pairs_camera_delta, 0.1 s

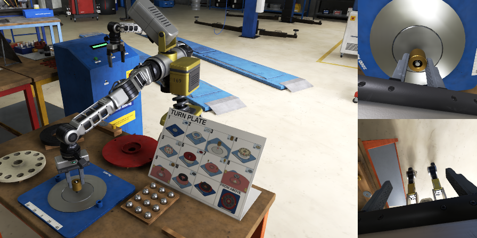R -375 -342 1858, -1 89 45, 46 -39 80, 110. L -386 239 1151, -1 89 45, -86 22 -45, 33. Base. Camera 793, 1 -89 -45

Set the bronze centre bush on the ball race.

R: position x=+0 y=+0 z=+0 | L: position x=+0 y=+4 z=+2 rotation rx=+0.0 ry=+0.0 rz=+0.1 grip=-10 | base forward=+0 left=+0 turn_left=+0.0
